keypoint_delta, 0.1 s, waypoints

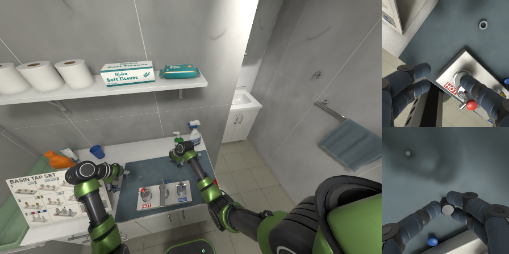R -90 803 461, 3 100 0, 95 -3 -30, 8, tips 0 -13 145, 12 10 146, -12 14 146. L -362 679 280, 0 100 0, 69 0 72, 35, tips 0 27 146, 12 -26 147, -12 -26 146. Base. Camera 1792, 0 69 72, 100 0 0

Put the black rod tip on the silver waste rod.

R482467472508500498493500501t500508497i500495498m500494498 L499500499504500505499500498t500501500i500500500m500500500 B500500500
